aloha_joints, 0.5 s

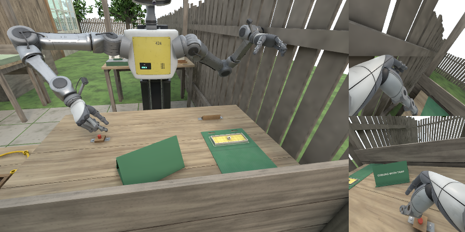R joints 70 82 -104 121 6 -4 131, 547 -191 90, -15 66 -74, 99 16 -5, 20, tips 14 25 134, 16 76 135, 7 47 80, -11 44 71. L joints -32 49 83 124 -99 71 -113, 323 585 357, 82 -33 -47, -43 -90 -11, 104, tips 9 10 133, 25 -112 135, 6 -113 135, -11 -113 131. Torso joints 678. Base. Camera 1135 63 471, -86 6 -50, 7 100 1
[-0.563, 0.858, 1.441, 2.165, -1.736, 1.236, -1.968, 1.00, 0.009, 0.010, 0.133, 0.025, -0.112, 0.135, 0.006, -0.113, 0.135, -0.011, -0.113, 0.131, 1.224, 1.440, -1.811, 2.120, 0.098, -0.066, 2.285, 0.20, 0.014, 0.025, 0.134, 0.016, 0.076, 0.135, 0.007, 0.047, 0.080, -0.011, 0.044, 0.071, 0.678, 0.000, 0.000, 0.000]

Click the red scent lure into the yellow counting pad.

[-0.562, 0.859, 1.440, 2.166, -1.738, 1.236, -1.966, 1.00, 0.009, 0.010, 0.133, 0.025, -0.112, 0.135, 0.006, -0.113, 0.135, -0.011, -0.113, 0.131, 1.118, 1.546, -1.775, 1.997, 0.116, 0.169, 2.183, 0.20, 0.014, 0.025, 0.134, 0.016, 0.076, 0.135, 0.007, 0.047, 0.081, -0.011, 0.043, 0.071, 0.678, 0.000, 0.000, 0.000]
